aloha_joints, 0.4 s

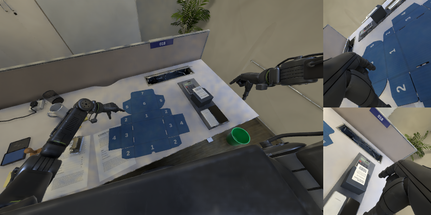R joints 2 138 -43 126 39 1 82, 379 -446 1083, 2 -1 -100, 100 3 2, 60, tips 13 -11 103, 13 88 104, 5 37 63, -8 34 56, -18 33 50. L joints 32 35 -37 74 83 -63 -64, 535 184 844, 3 -10 -99, -31 94 -10, 60, tips 13 11 103, 13 -88 104, 5 -36 63, -8 -33 56, -18 -33 50. Torso joints 802. Base. Camera 122 -17 1459, 54 -13 -83, -23 -97 0
[0.560, 0.604, -0.651, 1.286, 1.446, -1.092, -1.119, 0.74, 0.013, 0.011, 0.103, 0.013, -0.088, 0.104, 0.005, -0.036, 0.063, -0.008, -0.033, 0.056, -0.018, -0.033, 0.050, 0.033, 2.407, -0.748, 2.201, 0.683, 0.020, 1.432, 0.75, 0.013, -0.011, 0.103, 0.013, 0.088, 0.104, 0.005, 0.037, 0.063, -0.008, 0.034, 0.056, -0.018, 0.033, 0.050, 0.802, 0.000, 0.000, 0.000]

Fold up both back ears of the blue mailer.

[0.560, 0.604, -0.652, 1.284, 1.446, -1.091, -1.120, 0.75, 0.013, 0.010, 0.103, 0.014, -0.089, 0.104, 0.005, -0.036, 0.063, -0.009, -0.033, 0.056, -0.017, -0.033, 0.050, 0.116, 2.093, -0.743, 2.085, 0.650, -0.079, 1.082, 0.74, 0.013, -0.010, 0.103, 0.014, 0.089, 0.104, 0.005, 0.037, 0.063, -0.008, 0.034, 0.055, -0.018, 0.033, 0.051, 0.802, 0.000, 0.000, 0.000]
